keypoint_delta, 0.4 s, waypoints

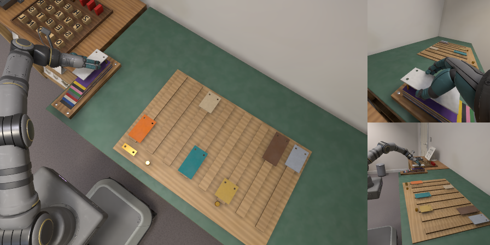R -322 757 521, 36 78 52, 88 -10 -46, 49, tips 13 8 105, 18 66 105, 4 73 106. Base. Camera 1702, 4 94 34, 100 -4 0

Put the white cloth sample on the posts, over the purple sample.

R501507500513499494487502507t499507500i500500500m499494499 B500500500
